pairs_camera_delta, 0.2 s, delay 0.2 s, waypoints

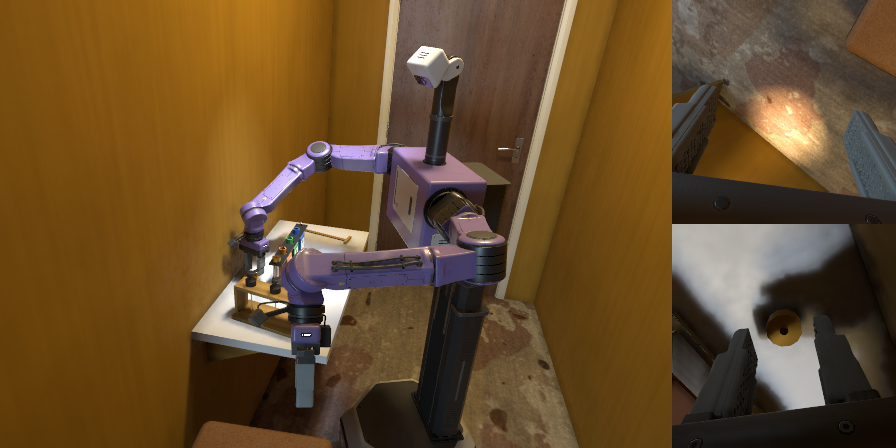R -285 158 1602, -5 90 42, -86 -26 44, 44. L -58 298 823, -2 100 -4, -10 4 99, 94. Base. Camera 879, 5 -90 -43

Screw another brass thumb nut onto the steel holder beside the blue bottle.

R: position x=-1 y=+22 z=+10 rotation rx=+0.3 ry=+0.6 rz=-0.1 | L: position x=+0 y=+0 z=+0 rotation rx=+0.1 ry=+0.2 rz=-0.6 | base forward=+0 left=+0 turn_left=+0.0
